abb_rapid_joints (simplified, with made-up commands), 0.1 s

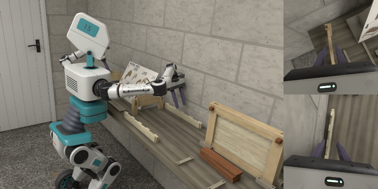R joints 105 51 -93 87 -103 106 130, 530 -405 101, 10 -37 -92, -98 11 -15, 52. L joints 87 82 -60 99 -84 93 -4, 468 443 147, 38 -15 -91, -38 -92 0, 38. Torso joints 196. Base. Camera -620 -1386 731, 59 72 -36, 78 -62 4
T_ROB_R: MoveAbsJ [104.7,51.1,-93.5,87.3,-103.0,105.8,130.2], v10, fine, tool0;
T_ROB_R: g_MoveTo 51.7;
T_ROB_L: MoveAbsJ [86.8,82.1,-59.8,99.2,-84.1,92.7,-3.9], v10, fine, tool0;
T_ROB_L: g_MoveTo 37.5;
Set_torso [196.1];
Set_base [0.0,0.0,0.0];

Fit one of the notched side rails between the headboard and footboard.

T_ROB_L: MoveAbsJ [83.9,83.0,-61.2,100.6,-84.8,88.4,-3.9], v200, fine, tool0;
